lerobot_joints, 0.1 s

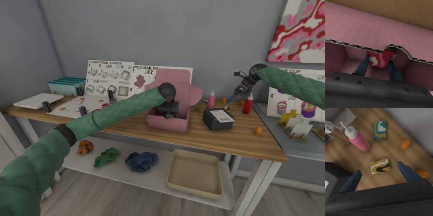R joints 93 36 -86 68 104 -72 -31, 1025 -214 88, 21 41 -89, 88 -47 0, 102. L joints 68 39 -60 111 54 -97 -121, 817 145 31, 45 0 -89, 0 100 0, 50. Torso joints 480. Base. Camera 153 22 447, 85 22 -47, 24 -97 0
{"right_j1.pos": 92.6, "right_j2.pos": 36.1, "right_j3.pos": -86.0, "right_j4.pos": 68.1, "right_j5.pos": 103.6, "right_j6.pos": -71.9, "right_j7.pos": -31.5, "right_grip.pos": 93, "left_j1.pos": 67.9, "left_j2.pos": 39.4, "left_j3.pos": -60.4, "left_j4.pos": 111.4, "left_j5.pos": 53.8, "left_j6.pos": -97.0, "left_j7.pos": -120.5, "left_grip.pos": 45, "t1.pos": 479.8, "forward.pos": 0.0, "left.pos": 0.0, "turn_left.pos": 0.0}

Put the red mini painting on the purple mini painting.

{"right_j1.pos": 92.6, "right_j2.pos": 36.0, "right_j3.pos": -86.0, "right_j4.pos": 68.1, "right_j5.pos": 103.6, "right_j6.pos": -71.9, "right_j7.pos": -31.4, "right_grip.pos": 93, "left_j1.pos": 67.9, "left_j2.pos": 39.4, "left_j3.pos": -60.4, "left_j4.pos": 111.4, "left_j5.pos": 53.8, "left_j6.pos": -97.0, "left_j7.pos": -120.5, "left_grip.pos": 63, "t1.pos": 479.8, "forward.pos": 0.0, "left.pos": 0.0, "turn_left.pos": 0.0}
